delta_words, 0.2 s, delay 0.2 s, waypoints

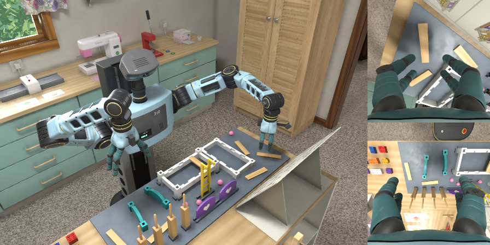R -208 637 715, 0 100 0, 75 0 66, 112, tips 19 -66 131, 19 66 131, -19 66 131, -19 -66 131. L 339 830 1016, -2 100 0, -31 -1 -95, 51, tips 19 34 131, 19 -33 131, -19 -34 131, -19 33 131. Base. Camera 923, -2 57 82, 100 4 0

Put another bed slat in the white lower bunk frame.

R right 0 tipaway 0t500500500i500500500m500500500r500500500 L right 26 down 16 away 6 ccw 2 tipright 1 open 1t500500500i500500500m500500500r500500500 B501500500
